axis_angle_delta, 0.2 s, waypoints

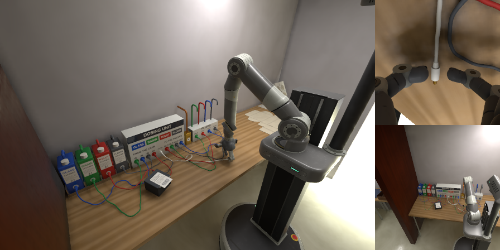R 62 -355 26, -11 -1 -99, -41 -91 6, 27, tips 0 -26 158, 30 123 159, 0 25 160, -30 125 157. Base. Camera 875 264 841, -51 -71 -48, -81 59 -1

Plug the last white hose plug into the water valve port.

position: 0.0 0.0 -1.6; rotation: -0.99 -0.10 0.14 0.2; gripper: 2.1; thumb: 0.0 0.2 0.0; index: 0.0 0.3 -0.2; middle: 0.0 -0.5 0.0; ring: 0.0 0.0 -0.1
base: 0.0 0.0 0.0
